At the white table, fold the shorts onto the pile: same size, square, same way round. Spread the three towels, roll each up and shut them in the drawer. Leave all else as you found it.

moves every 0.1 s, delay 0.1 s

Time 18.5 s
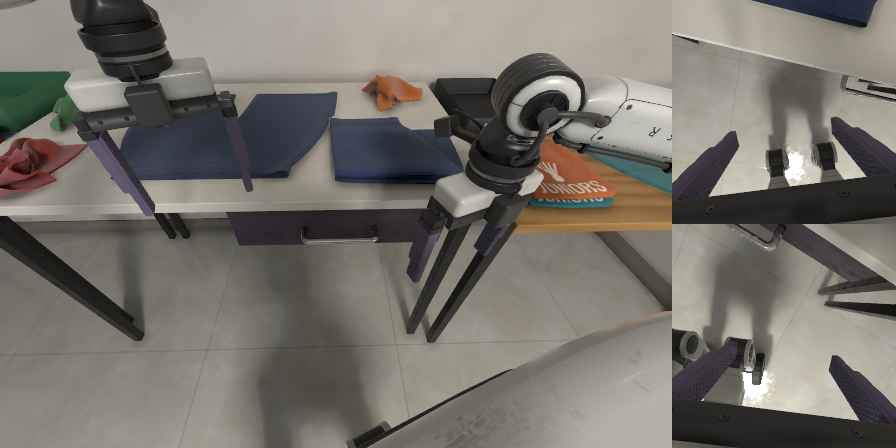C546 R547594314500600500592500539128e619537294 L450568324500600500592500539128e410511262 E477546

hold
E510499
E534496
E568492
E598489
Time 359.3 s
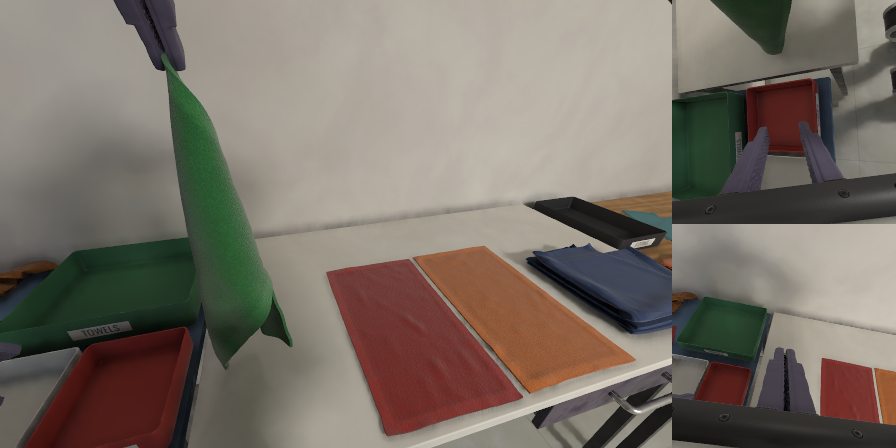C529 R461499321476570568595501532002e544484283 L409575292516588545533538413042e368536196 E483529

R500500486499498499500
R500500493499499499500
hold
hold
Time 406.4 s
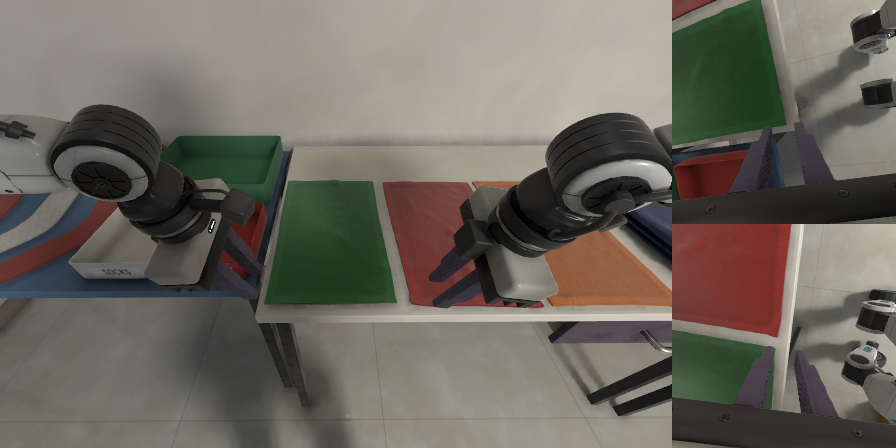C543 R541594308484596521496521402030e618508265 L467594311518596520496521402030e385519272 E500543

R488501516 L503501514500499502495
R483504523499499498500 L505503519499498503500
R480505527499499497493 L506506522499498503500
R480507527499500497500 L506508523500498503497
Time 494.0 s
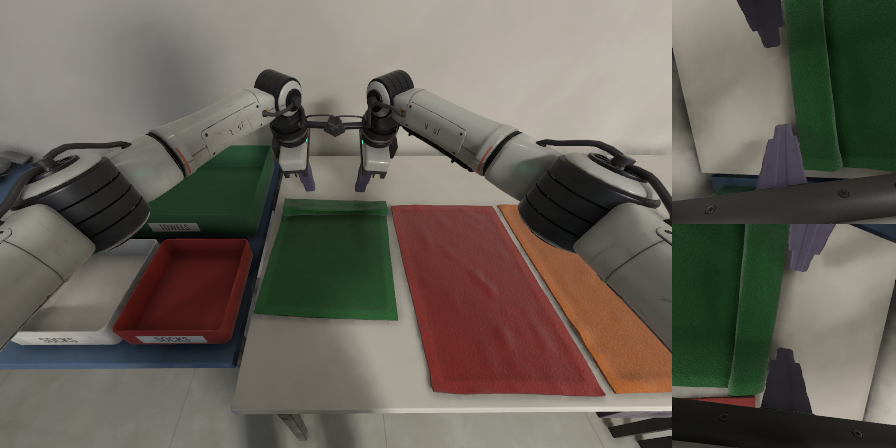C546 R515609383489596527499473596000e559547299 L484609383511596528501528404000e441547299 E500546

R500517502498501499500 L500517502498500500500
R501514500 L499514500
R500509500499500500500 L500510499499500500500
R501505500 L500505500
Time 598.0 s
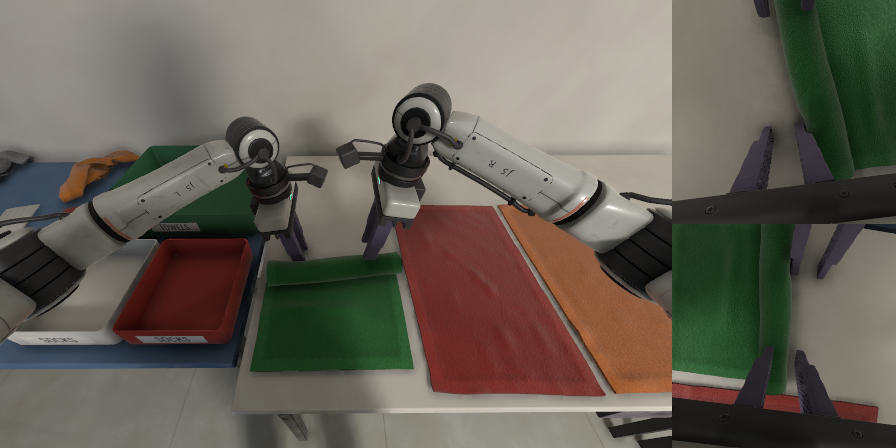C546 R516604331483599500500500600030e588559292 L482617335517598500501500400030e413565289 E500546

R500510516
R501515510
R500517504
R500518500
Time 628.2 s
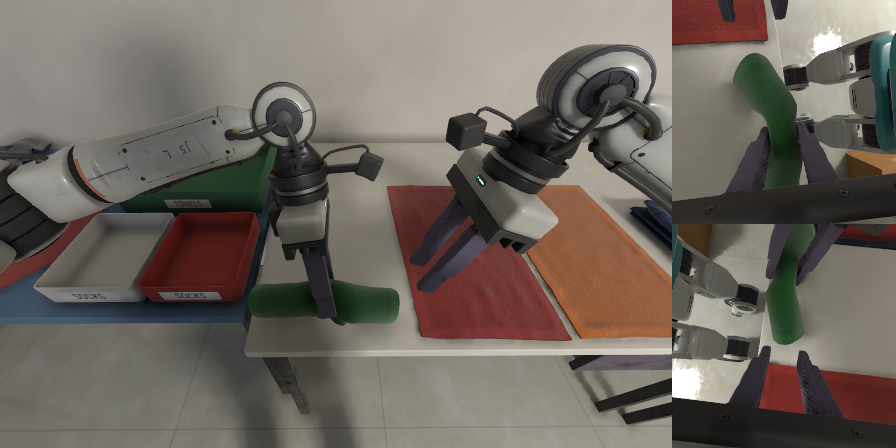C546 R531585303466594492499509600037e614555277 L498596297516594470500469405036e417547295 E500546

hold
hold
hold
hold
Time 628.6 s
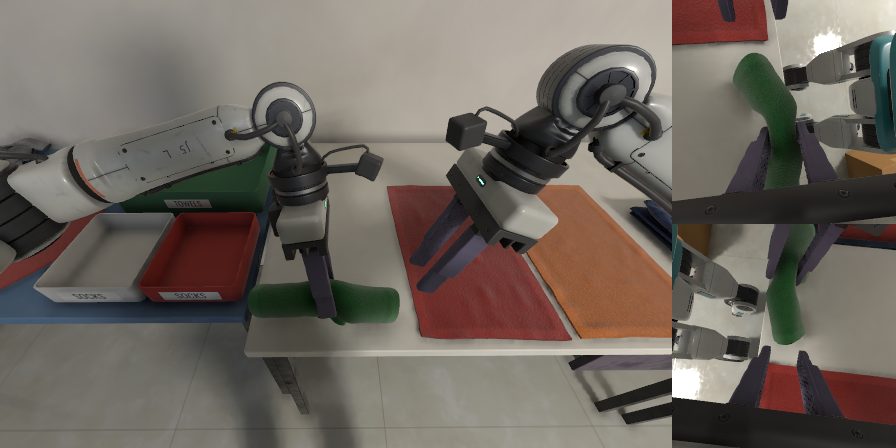C546 R531585303466594492499509600037e614555277 L498596297516594470500469405036e417547295 E500546

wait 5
L500496500500500500493
L500492500e500490501
L499489500500500500492e499486501
L497487500501500500500e496485500
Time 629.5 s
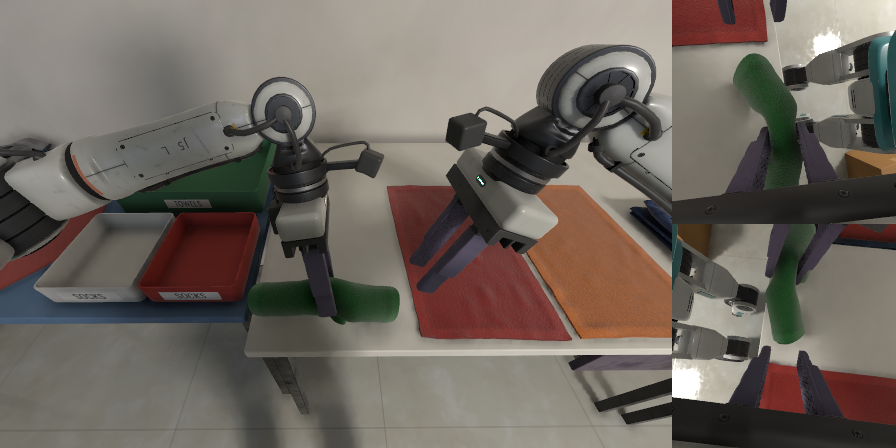C546 R531586303466594492499509600037e614555277 L498594297516594470500469405036e417546296 E500546

L495487500e495488499
L493487500501500499500e493490498
L491488500e488488497
L489489500501499499500e487485495
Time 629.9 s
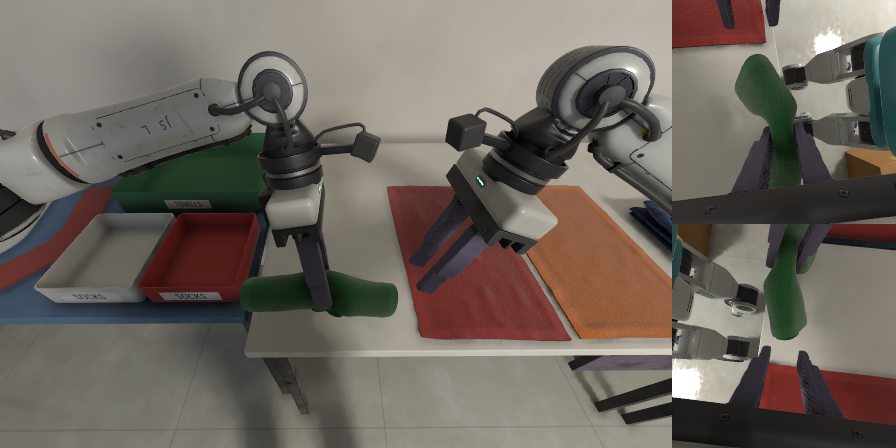C546 R531586303466594492499509600037e614555277 L495588297517594471500471404028e413539295 E500546

L490490500e488487495
L493493500
L496497500
hold
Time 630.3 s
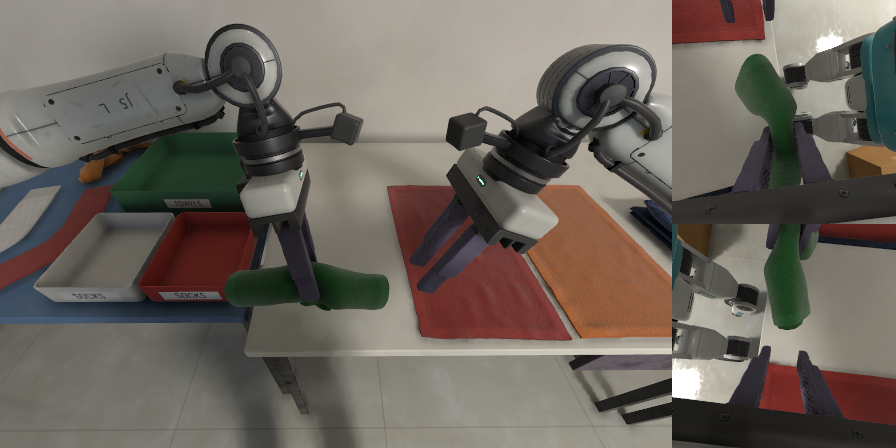C546 R531585303466594492499509600037e614555277 L492584297517595472501472404028e410535293 E500546

L500500500
hold
hold
hold
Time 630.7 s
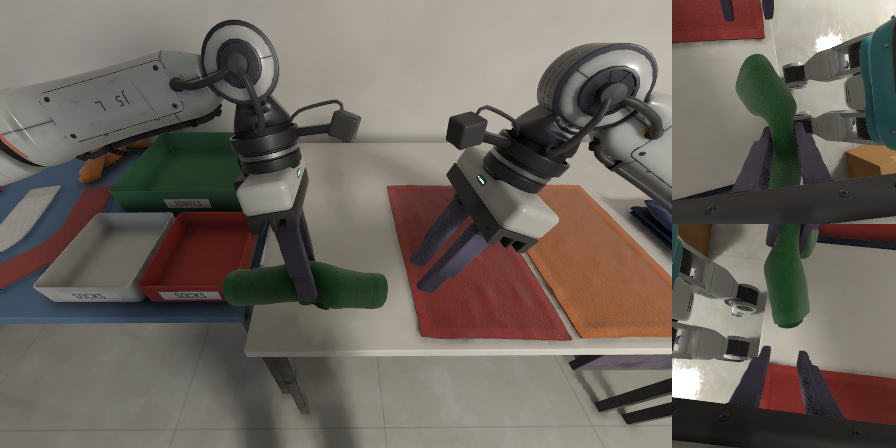C546 R531585303466594492499509600037e614555277 L491584297517594472501472404028e409535293 E500546

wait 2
B500500499
B500500497
B500500495
B500500493
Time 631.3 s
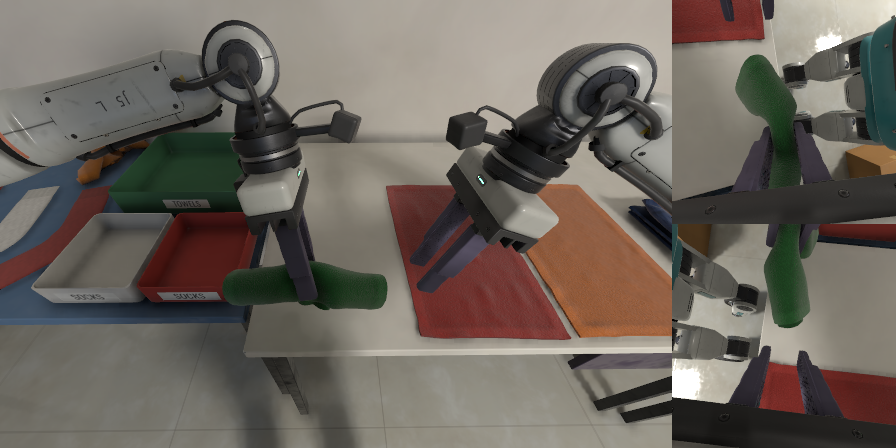C546 R531585303466594492499509600037e614555277 L491584297517594472501472404028e410535293 E500546

B500500491
B500500489
B500500487
B500500486
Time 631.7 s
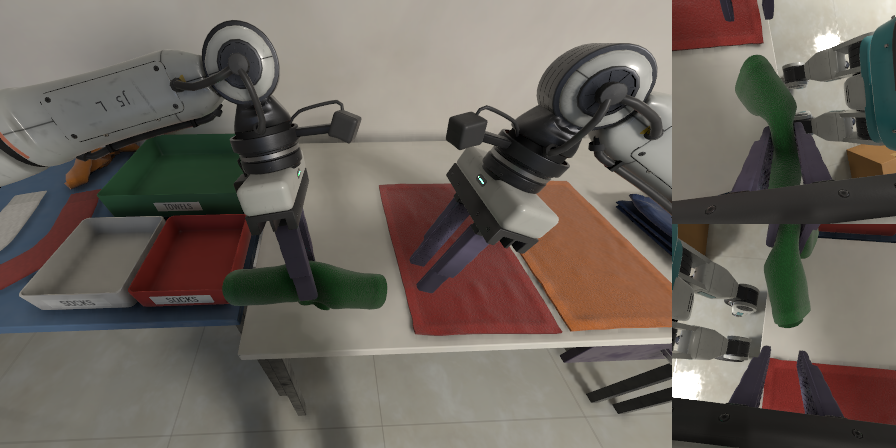C546 R531585303466594492499509600037e614555277 L491584297517594472501472404028e410535293 E500546

B500500485
B500500484
B500500483
B500500483
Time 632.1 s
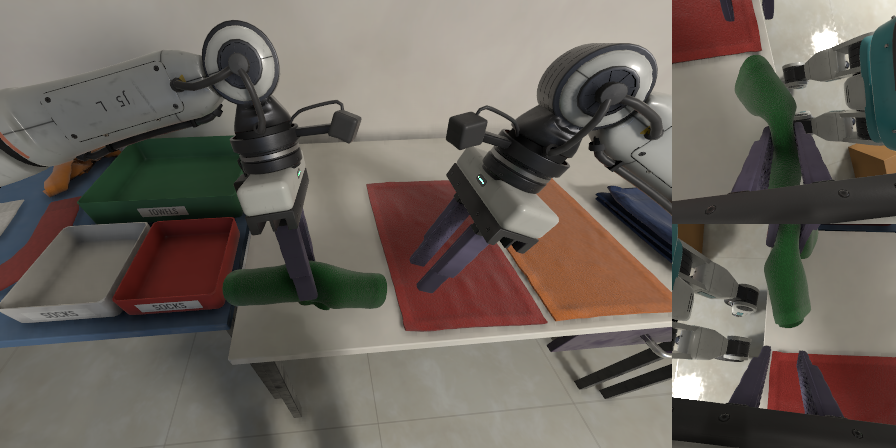C546 R531585303466594492499509600037e614555277 L491584297517594472501472404028e409535293 E500546

B500500483
B500500483
B500500483
B500500484
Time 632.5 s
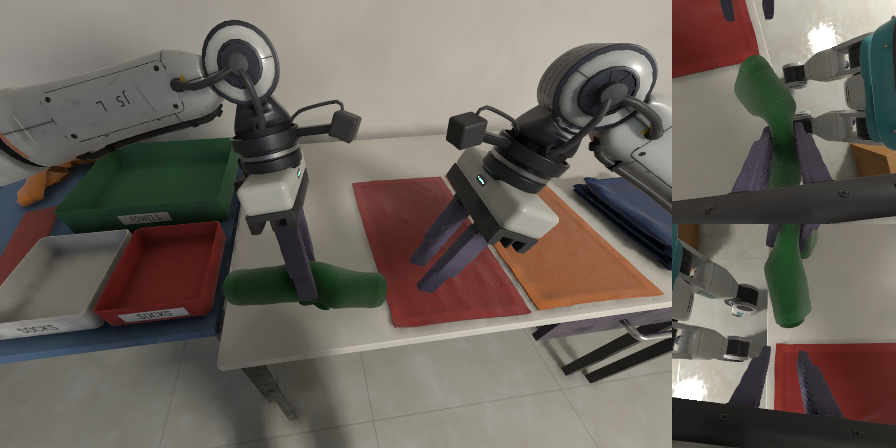C546 R531585303466594492499509600037e614555277 L491584297517594472501472404028e409535293 E500546

B500500486
B500500487
B500500488
B500500490
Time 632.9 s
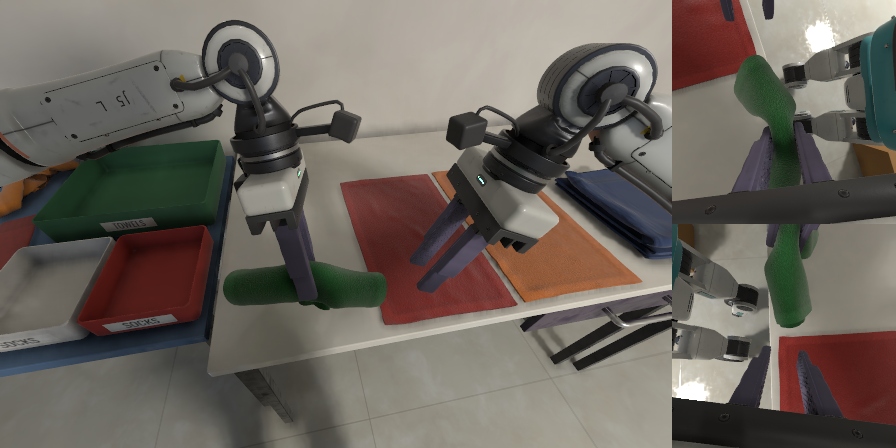C546 R531585303466594492499509600037e614555277 L491584297517594472501472404028e409535293 E500546

B500500492
B500500494
B500500496
hold
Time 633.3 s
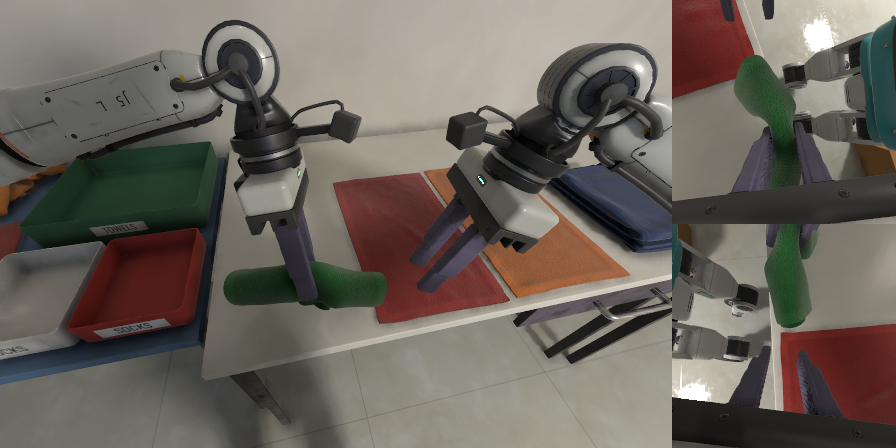C546 R531585303466594492499509600037e614555277 L491584297517594472501472404028e409535293 E500546

B500500498
B500500497
B500500496
B500500494
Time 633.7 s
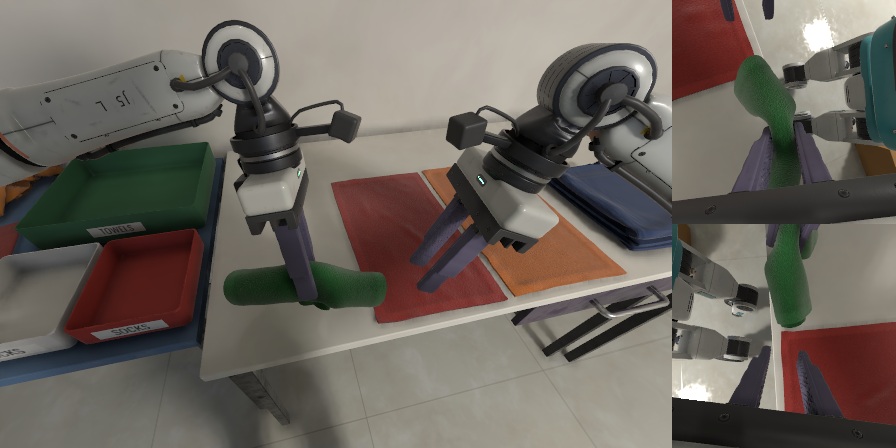C546 R531585303466594492499509600037e614555277 L491584297517594472501472404028e409535293 E500546

B500500492
B500500490
B500500488
B500500486
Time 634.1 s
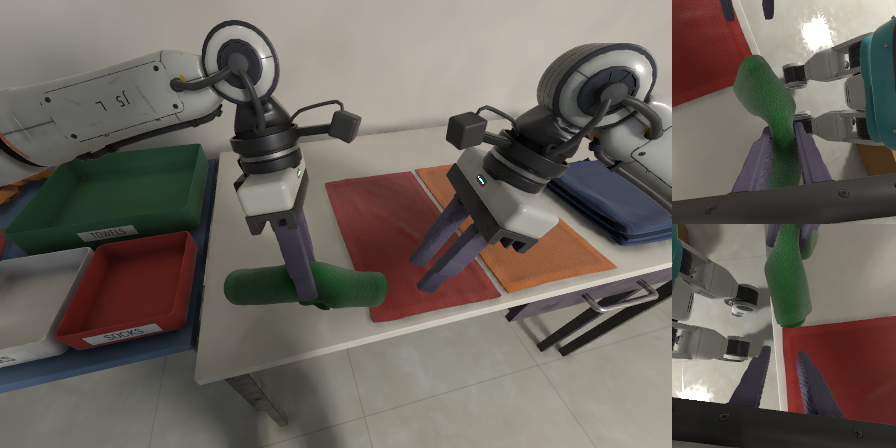C546 R531585303466594492499509600037e614555277 L491584297517594472501472404028e409535293 E500546

B500500485
B500500485
B500500484
B500500483
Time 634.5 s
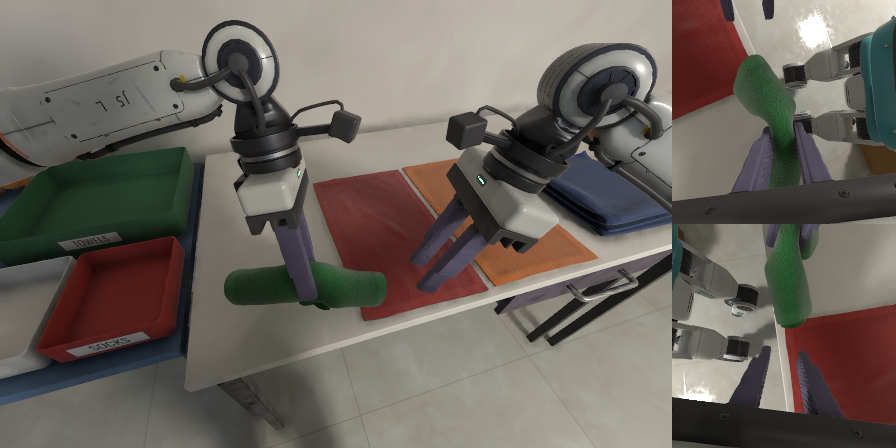C546 R531585303466594492499508600037e614555277 L491584297517594472501472404028e410535293 E500546

B500500483
B500500483
B500500483
B500500483
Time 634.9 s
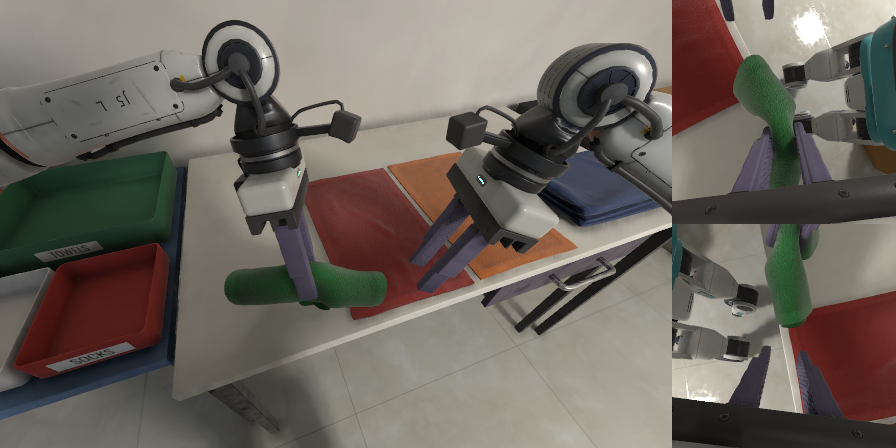C546 R531585303466594492499509600037e614555277 L491584297517594472501472404028e409535293 E500546

B500500484
B500500485
B500500487
B500500488
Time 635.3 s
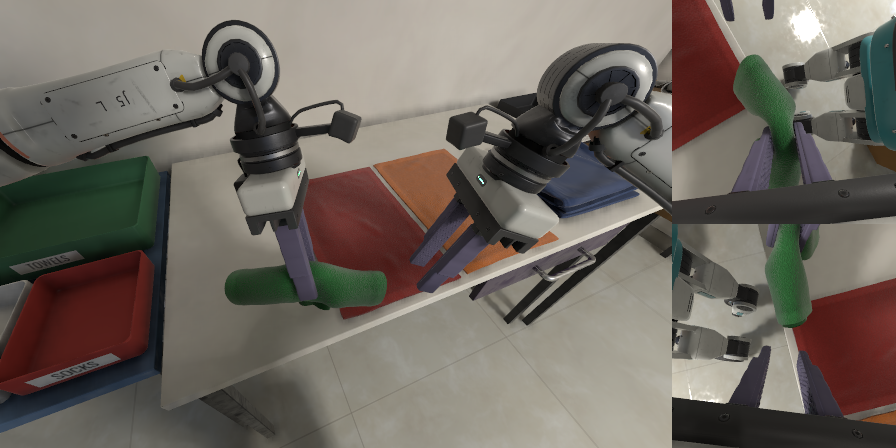C546 R531585303466594492499509600037e614555277 L491584297517594472501472404028e409535293 E500546

B500500489
B500500491
B500500493
B500500495
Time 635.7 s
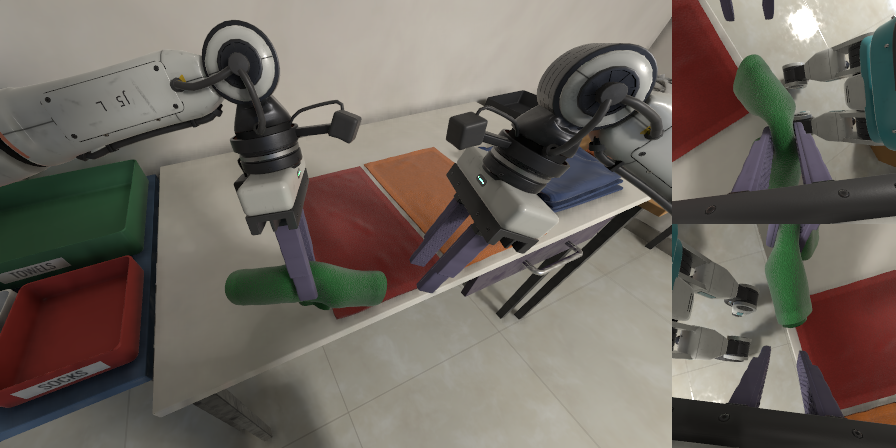C546 R531585303466594492499509600037e614555277 L491584297517594472501472404028e409535293 E500546

hold
B500500499
B500500498
B500500496
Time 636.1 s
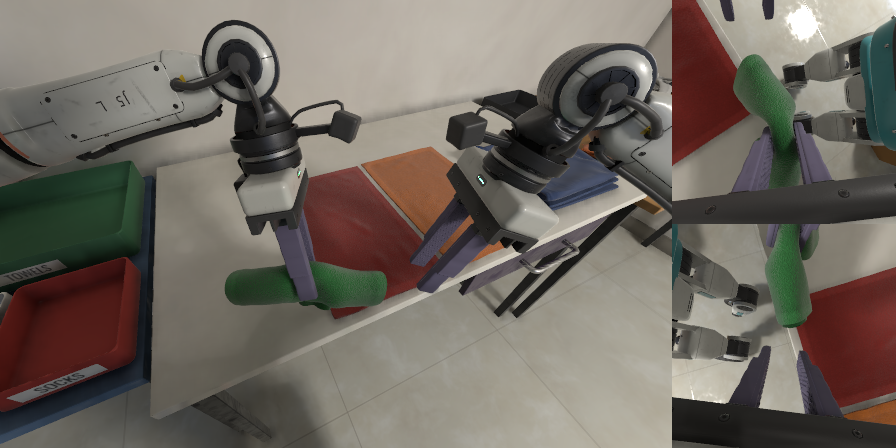C546 R531585303466594492499509600037e614555277 L491584297517594472501472404028e410535293 E500546

B500500494
B500500492
B500500490
B500500488
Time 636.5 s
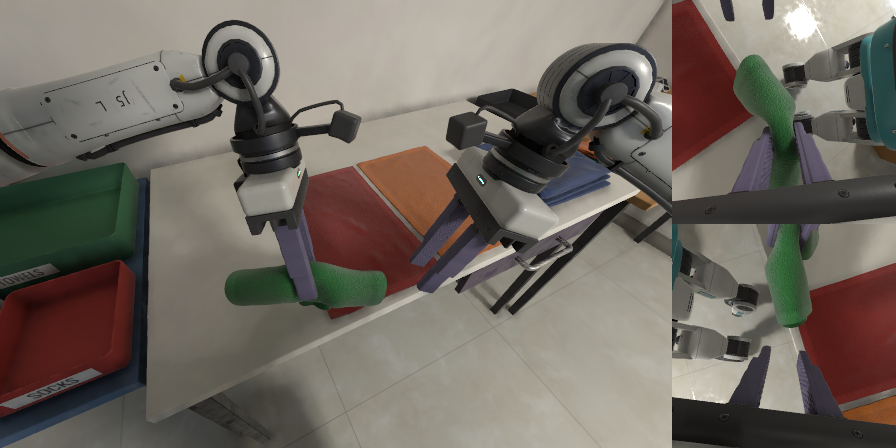C546 R531585303466594492499509600037e614555277 L491584297517594472501472404028e409535293 E500546

B500500486
B500500484
B500500484
B500500484
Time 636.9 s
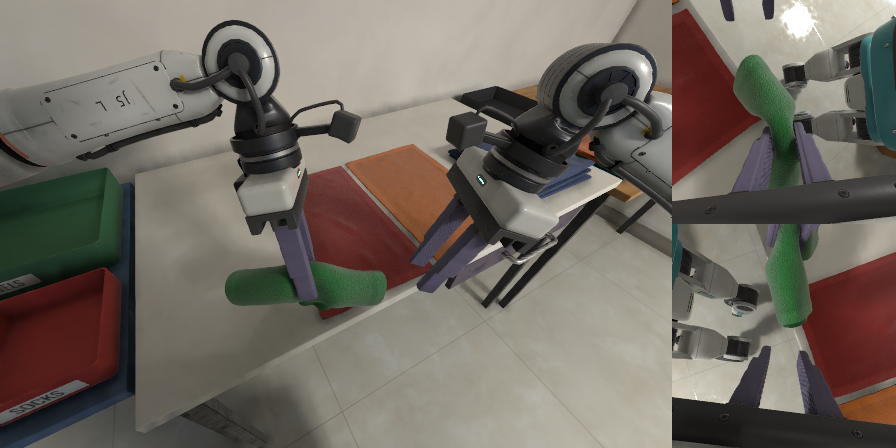C546 R531585303466594492499509600037e614555277 L491584297517594472501472404028e409535293 E500546

B500500483
B500500483
B500500483
B500500484
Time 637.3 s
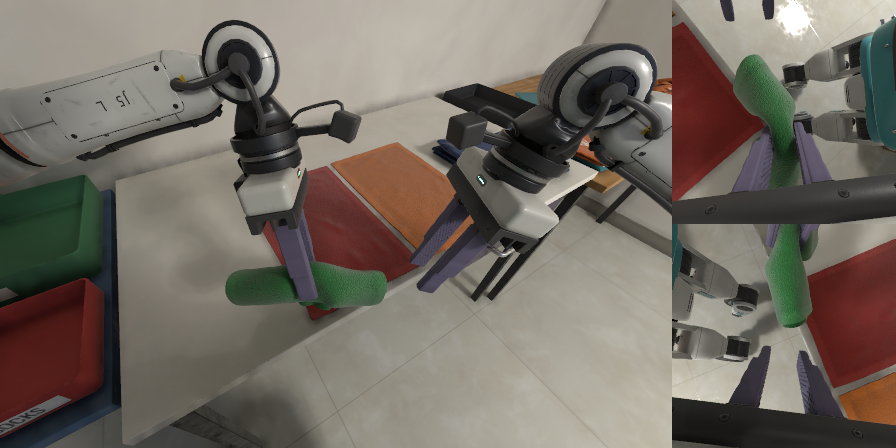C546 R531585303466594492499509600037e614555277 L491584297517594472501472404028e409535293 E500546

B500500485
B500500487
B500500489
B500500490
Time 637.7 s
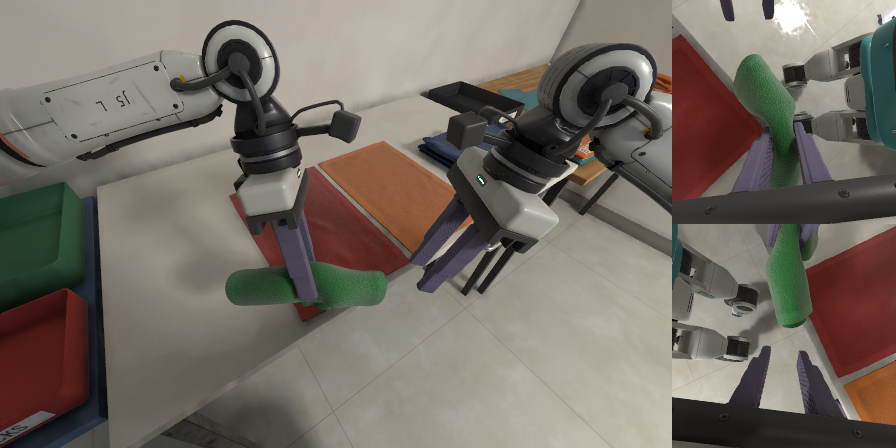C546 R531585303466594492499509600037e614555277 L491584297517594472501472404028e409535293 E500546

B500500492
B500500495
B500500497
hold
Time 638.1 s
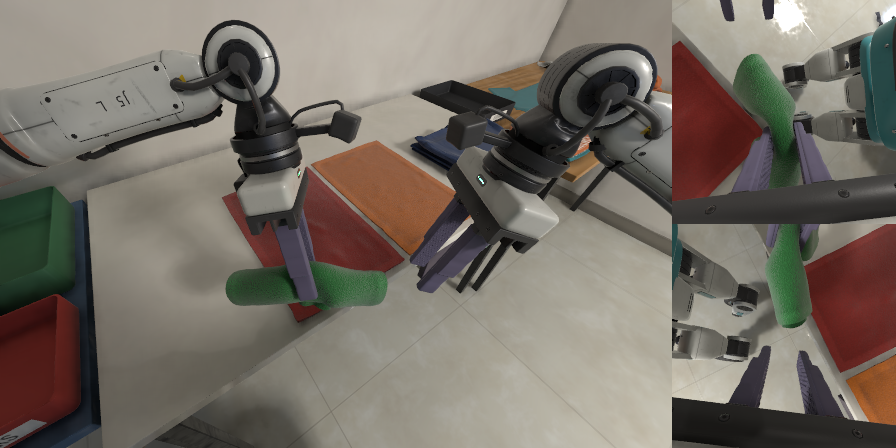C546 R531585303466594492499509600037e614555277 L491584297517594472501472404028e409535293 E500546

B500500498
B500500497
B500500494
B500500492
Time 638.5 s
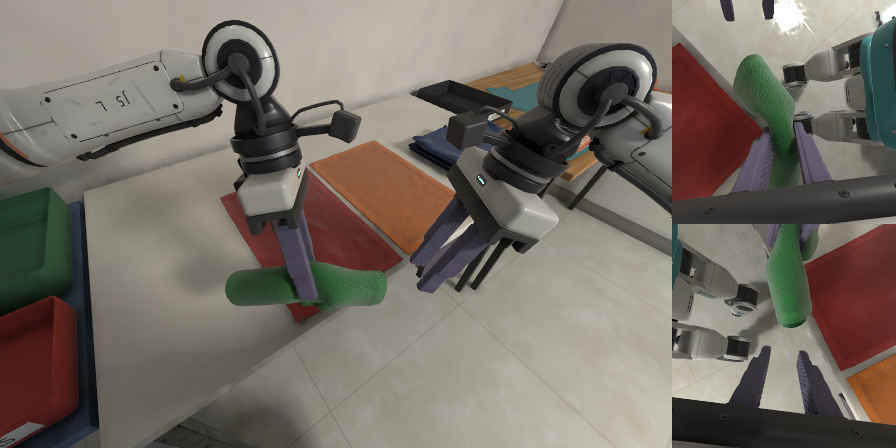C546 R531585303466594492499509600037e614555277 L491584297517594472501472404028e409535293 E500546

B500500491
B500500489
B500500487
B500500486
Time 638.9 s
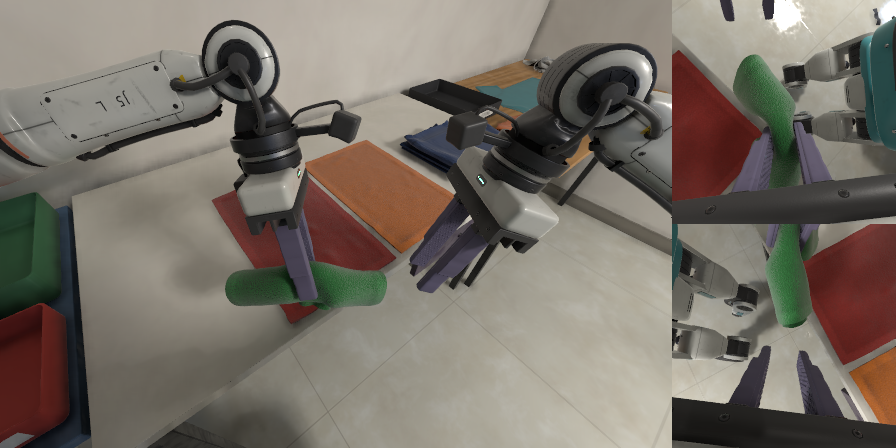C546 R531585303466594492499509600037e614555277 L491584297517594472501472404028e409535293 E500546

B500500485
B500500484
B500500483
B500500483
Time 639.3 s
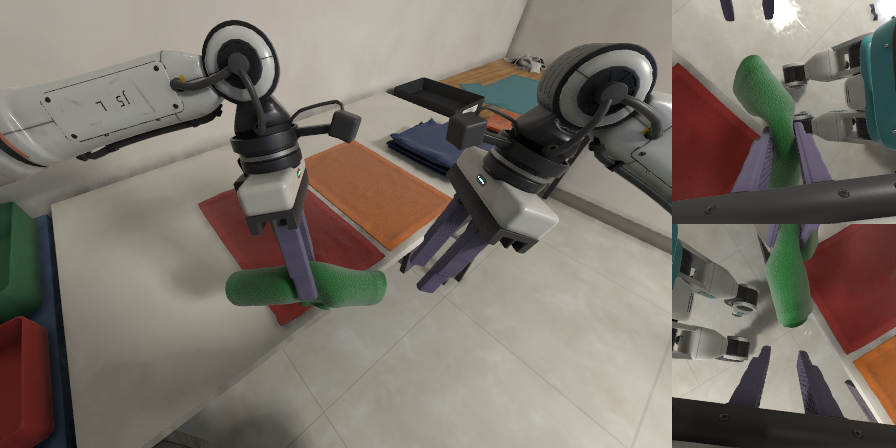C546 R531585303466594492499509600037e614555277 L491584297517594472501472404028e410535293 E500546

B500500483
B500500483
B500500483
B500500484
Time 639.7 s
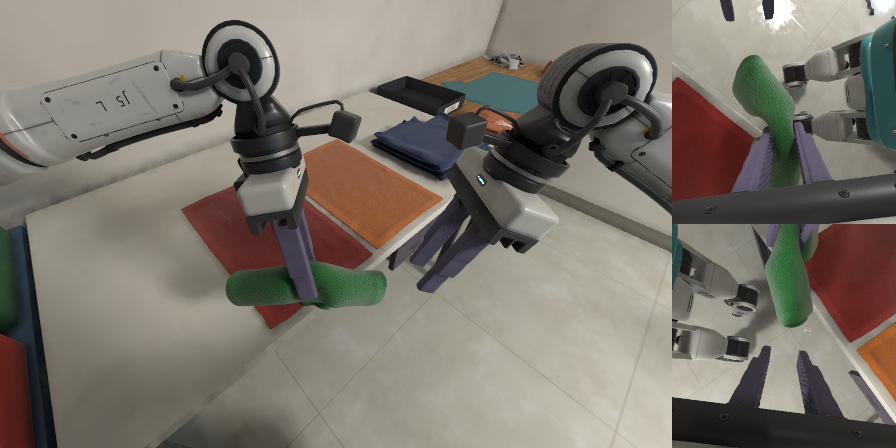C546 R531585303466594492499509600037e614555277 L491584297517594472501472404028e409535293 E500546

B500500485
B500500486
B500500487
B500500489
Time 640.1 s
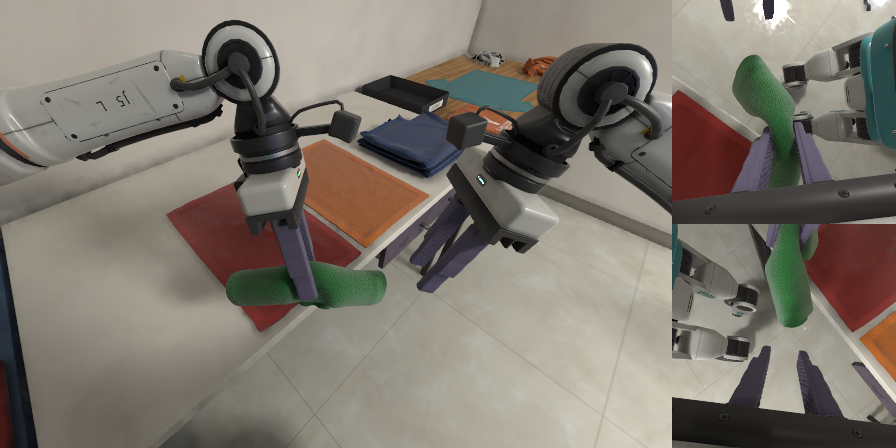C546 R531585303466594492499509600037e614555277 L491584297517594472501472404028e409535293 E500546

B500500491
B500500492
B500500494
B500500496
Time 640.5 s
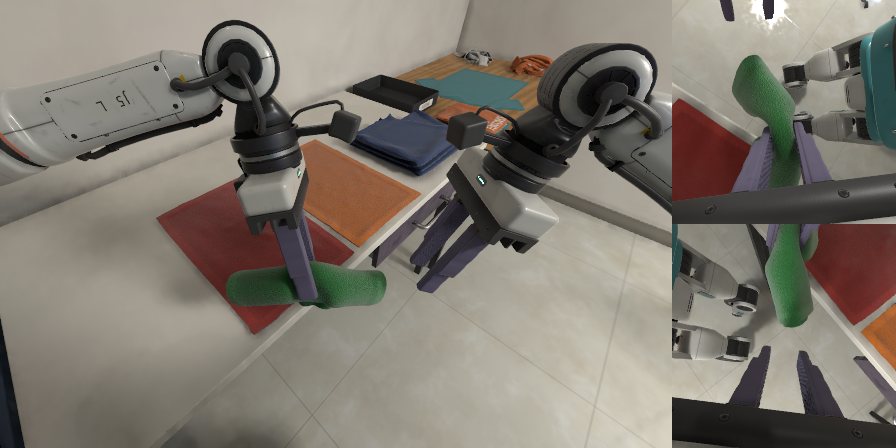C546 R531585303466594492499509600037e614555277 L491584297517594472501472404028e409535293 E500546

hold
hold
B500500498
B500500495
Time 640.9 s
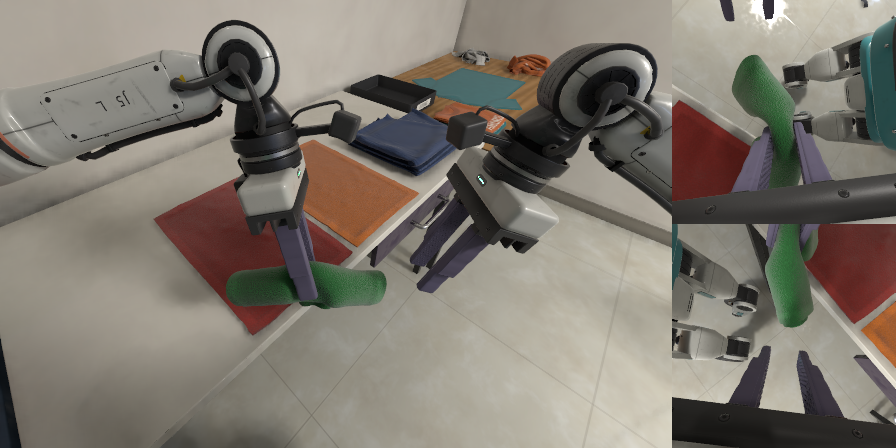C546 R531585303466594492499509600037e614555277 L491584297517594472501472404028e409535293 E500546

B500500492
B500500491
B500500489
B500500488
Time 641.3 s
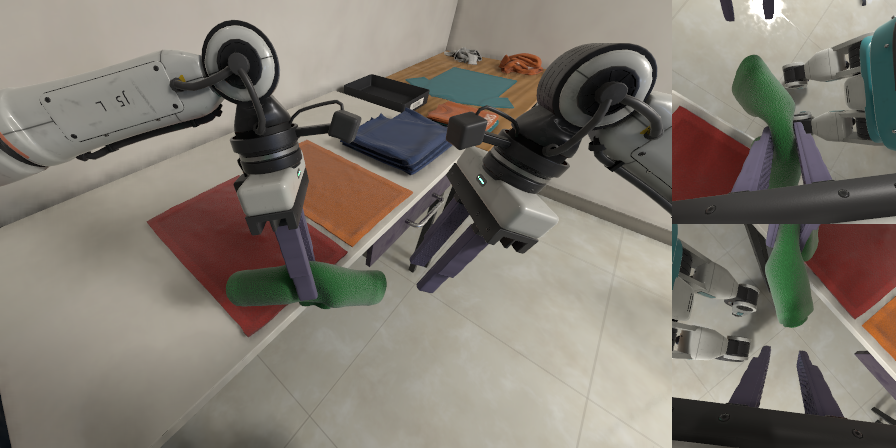C546 R531585303466594492499509600037e614555277 L491584297517594472501472404028e410535293 E500546

B500500486
B500500485
B500500484
B500500484
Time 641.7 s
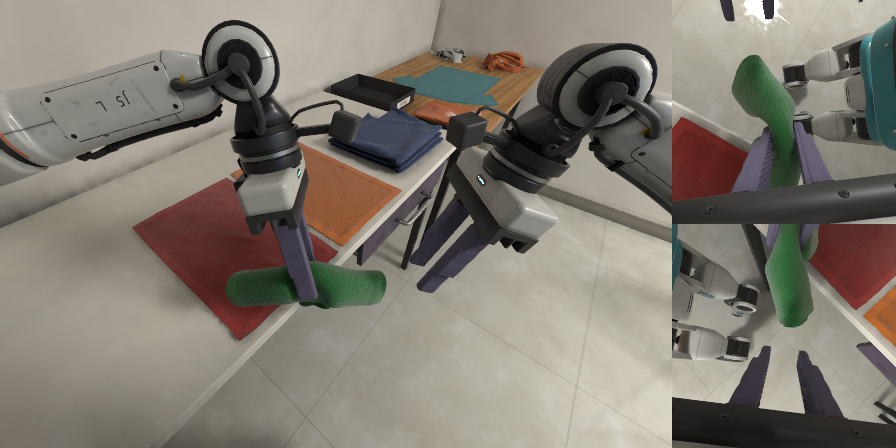C546 R531585303466594492499509600037e614555277 L491584297517594472501472404028e409535293 E500546

B500500483
B500500483
B500500483
B500500483
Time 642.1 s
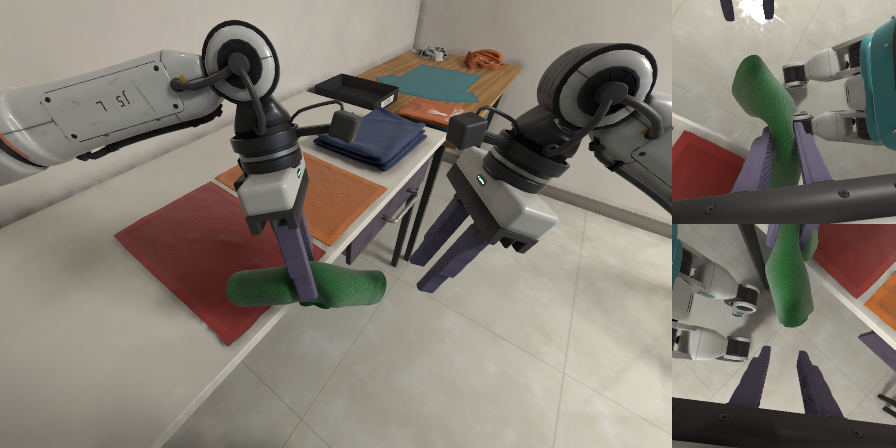C546 R531585303466594492499509600037e614555277 L491584297517594472501472404028e409535293 E500546

B500500484
B500500485
B500500486
B500500488
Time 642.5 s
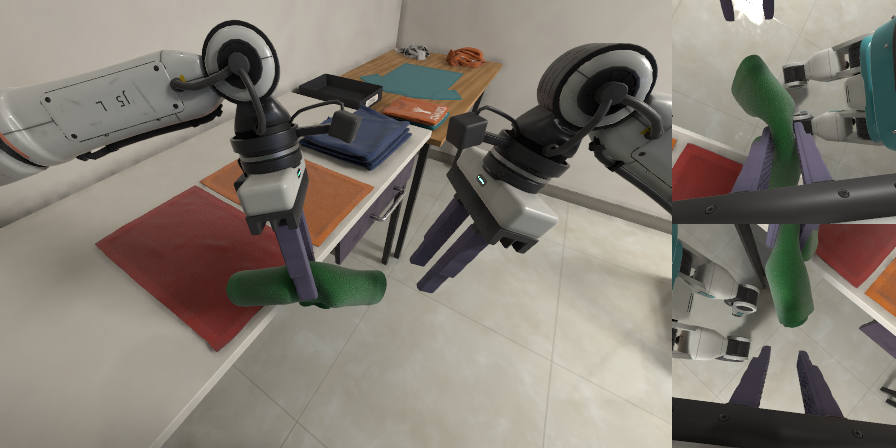C546 R531585303466594492499509600037e614555277 L491584297517594472501472404028e410535293 E500546

B500500490
B500500491
B500500492
B500500495
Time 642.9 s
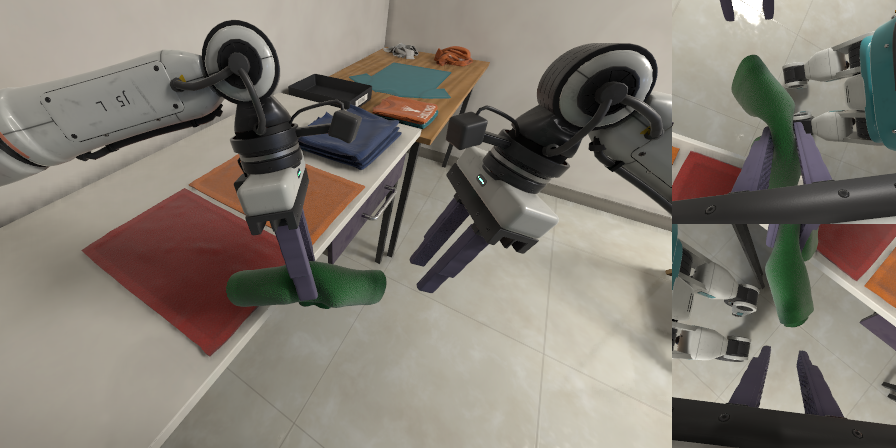C546 R531585303466594492499509600037e614555277 L491584297517594472501472404028e409535293 E500546

B500500497
hold
B500500498
B500500496
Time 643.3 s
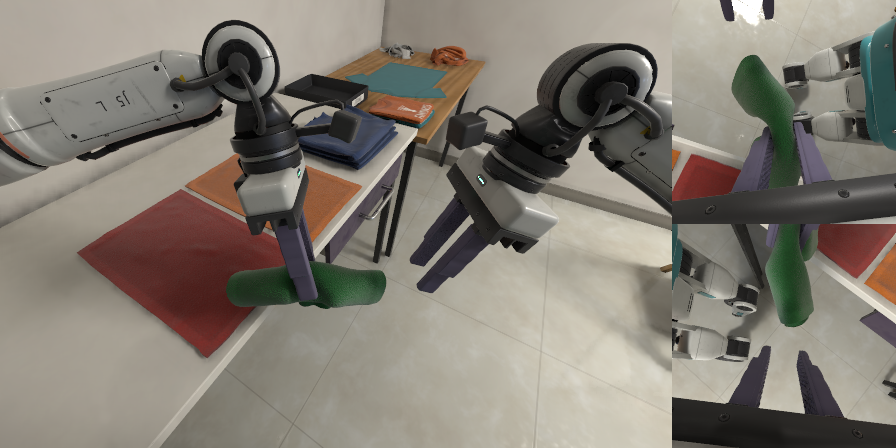C546 R531585303466594492499509600037e614555277 L491584297517594472501472404028e410535293 E500546

B500500494
B500500492
B500500489
B500500487
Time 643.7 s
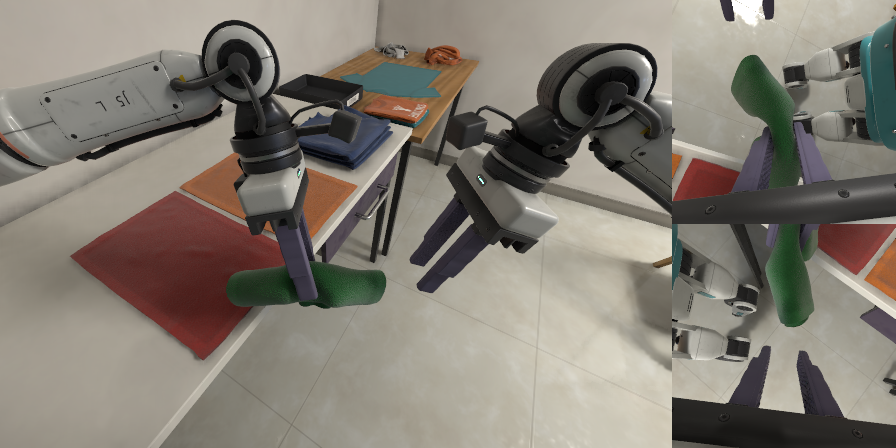C546 R531585303466594492499509600037e614555277 L491584297517594472501472404028e409535293 E500546

B500500486
B500500485
B500500484
B500500483
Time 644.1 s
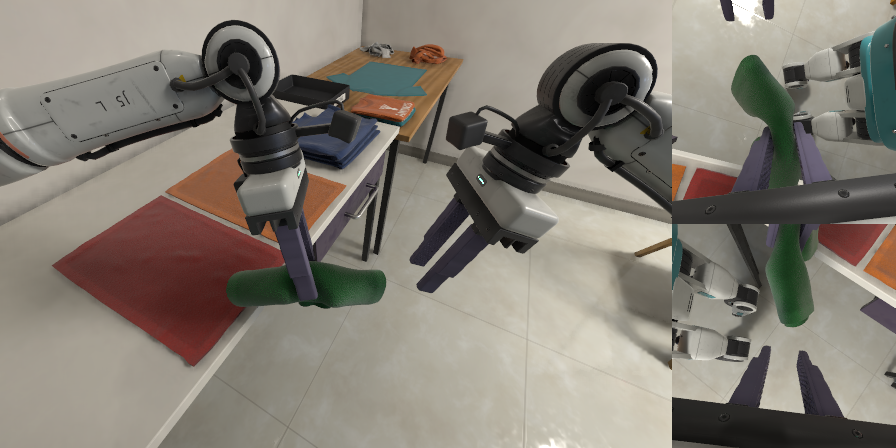C546 R531585303466594492499509600037e614555277 L491584297517594472501472404028e409535293 E500546

B500500483
B500500483
B500500484
B500500485
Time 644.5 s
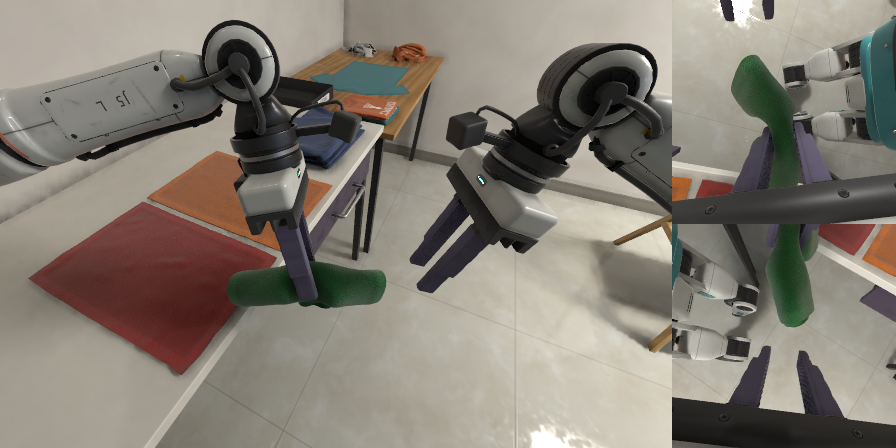C546 R531585303466594492499508600037e614555277 L491584297517594472501472404028e409535293 E500546

B500500486
B500500488
B500500490
B500500492
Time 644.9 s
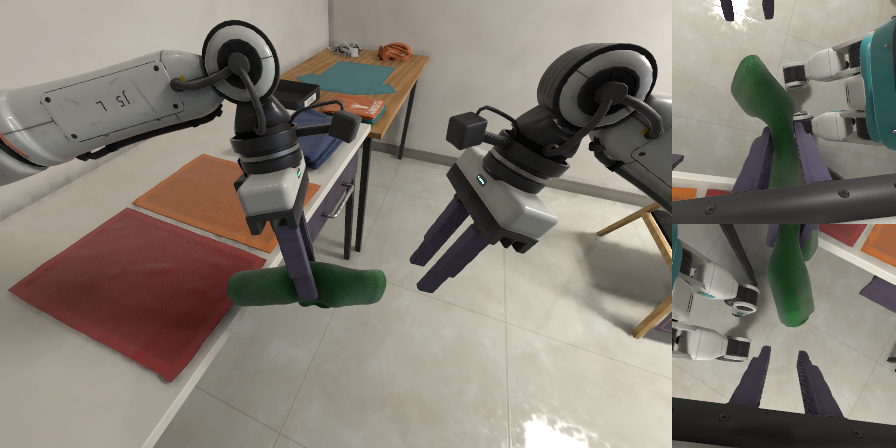C546 R531585303466594492499509600037e614555277 L491584297517594472501472404028e410535293 E500546

B500500494
B500500496
hold
B500500498
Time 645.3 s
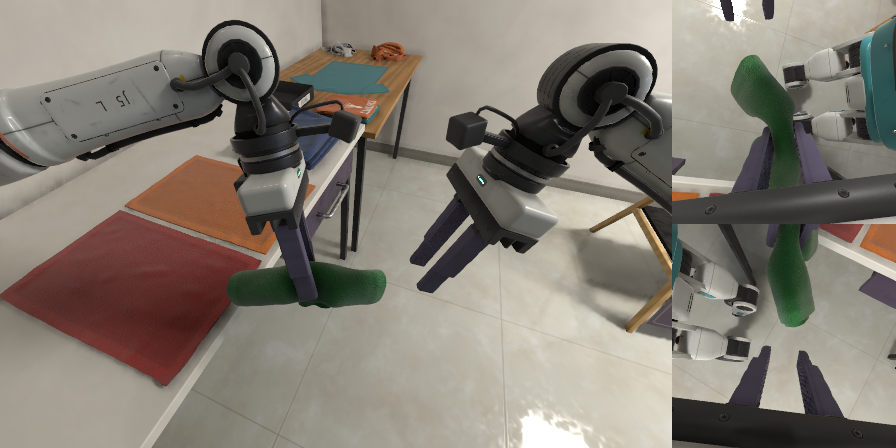C546 R531585303466594492499509600037e614555277 L491584297517594472501472404028e409535293 E500546

B500500496
B500500494
B500500491
B500500489
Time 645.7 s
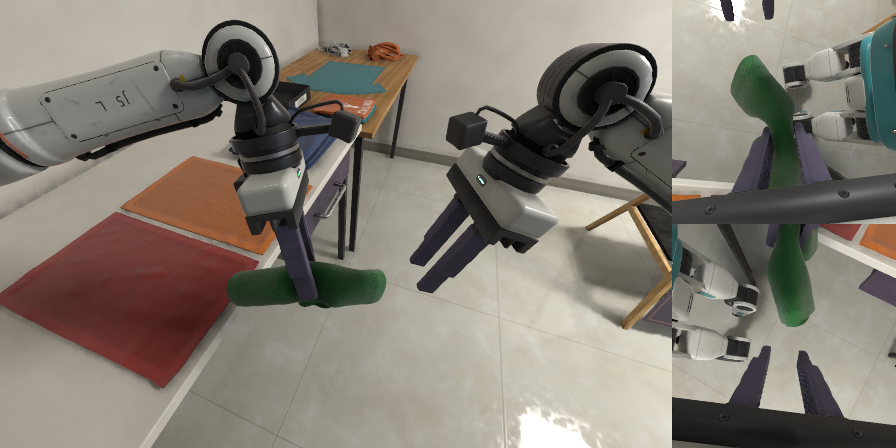C546 R531585303466594492499509600037e614555277 L491584297517594472501472404028e409535293 E500546

B500500487
B500500486
B500500485
B500500484
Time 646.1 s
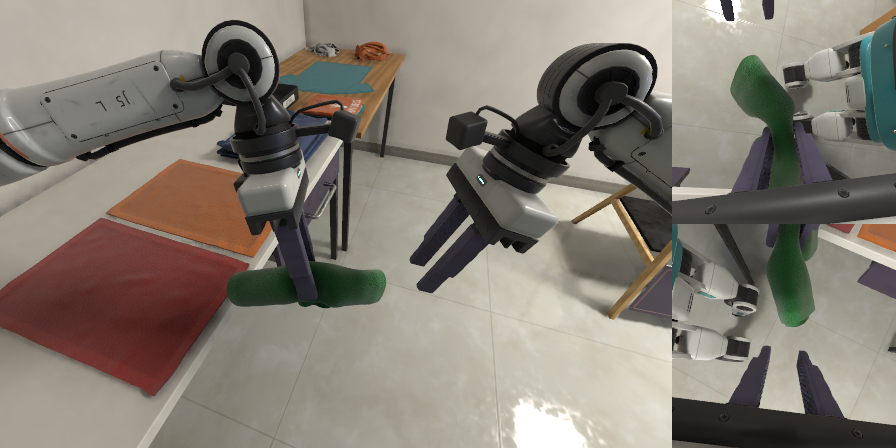C546 R531585303466594492499509600037e614555277 L491584297517594472501472404028e409535293 E500546

B500500483
B500500483
B500500483
B500500484
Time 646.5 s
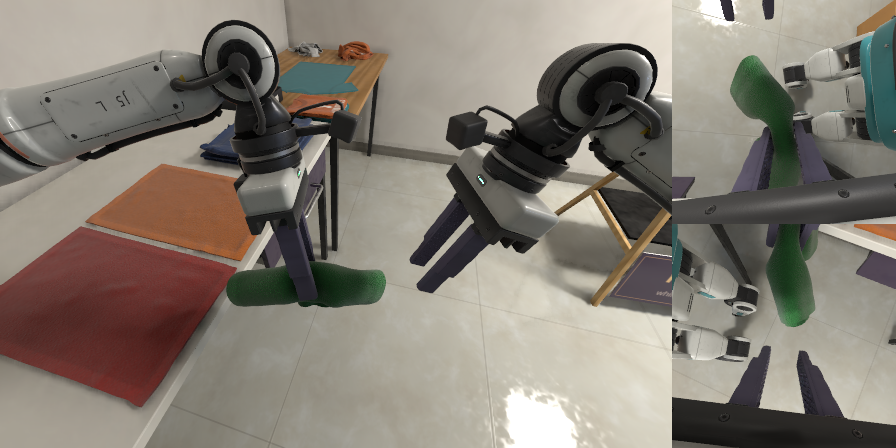C546 R531585303466594492499508600037e614555277 L491584297517594472501472404028e409535293 E500546

B500500486
B500500487
B500500489
B500500491
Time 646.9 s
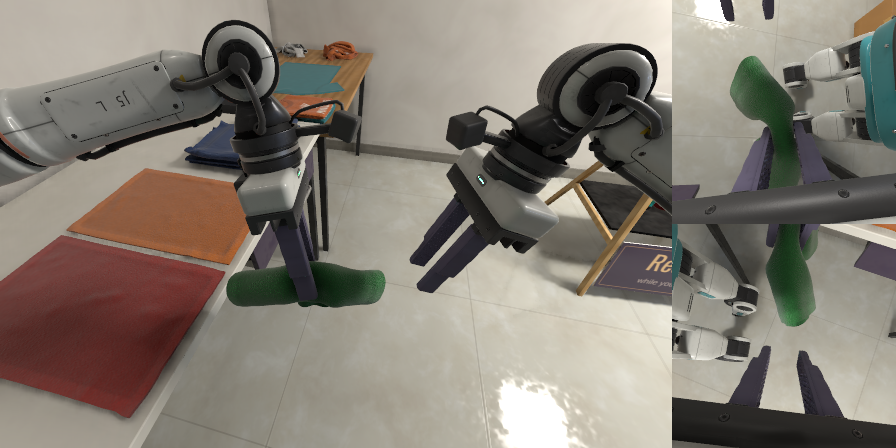C546 R531585303466594492499509600037e614555277 L491584297517594472501472404028e409535293 E500546

B500500493
B500500495
hold
B500500499
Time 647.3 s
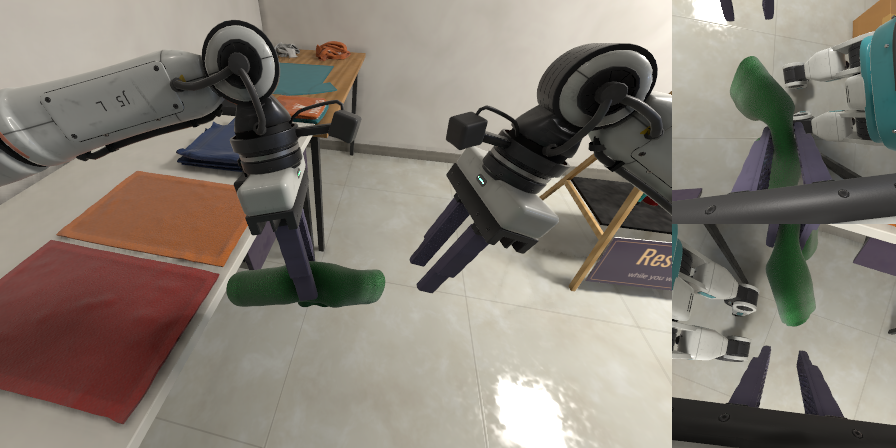C546 R531585303466594492499509600037e614555277 L491584297517594472501472404028e409535293 E500546

B500500497
B500500494
B500500492
B500500490
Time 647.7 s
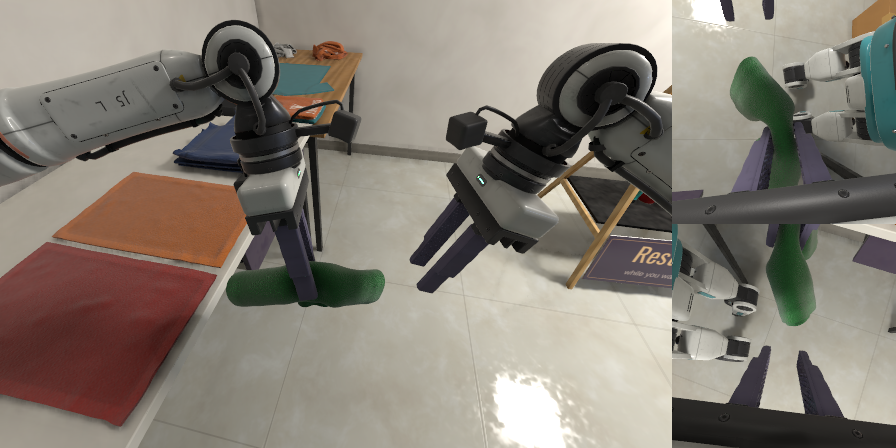C546 R531585303466594492499509600037e614555277 L491584297517594472501472404028e409535293 E500546

B500500488
B500500486
B500500485
B500500484
